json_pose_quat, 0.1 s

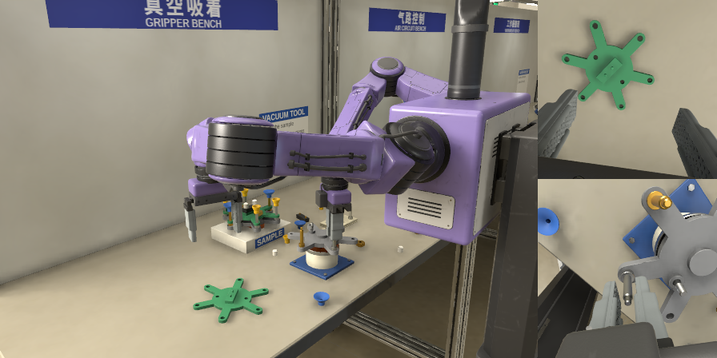R 314 59 131, 0 0 -100, 82 -58 0, 18. L 449 337 197, 0 0 -100, 40 92 0, 94. Base. Camera -254 926 585, 64 -71 -29, -75 -67 -3
{"right": {"position": [0.314, 0.059, 0.131], "rotation": [0.001, -0.888, -0.460, 0.000], "gripper": 0.018}, "left": {"position": [0.449, 0.337, 0.197], "rotation": [0.000, -0.204, -0.979, 0.000], "gripper": 0.094}, "base": [0.000, 0.000, 0.000]}

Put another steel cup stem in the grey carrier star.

{"right": {"position": [0.316, 0.058, 0.183]}}
